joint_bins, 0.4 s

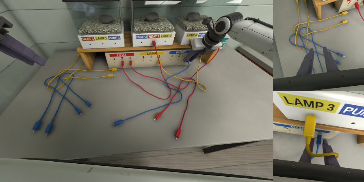R joints 88 38 -84 64 78 -67 18, 704 -281 62, 46 8 -88, 16 -99 0, 27. L joints 123 80 -89 117 97 -99 37, 417 379 215, 38 0 -93, -1 -100 0, 30. Torso joints 388. Base. Head 4 51. Camera 146 5 415, 63 4 -78, 7 -100 0

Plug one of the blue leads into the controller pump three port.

139 134 133 140 129 113 135 60 119 118 125 127 123 141 132 61 128 128 128 128 128 128
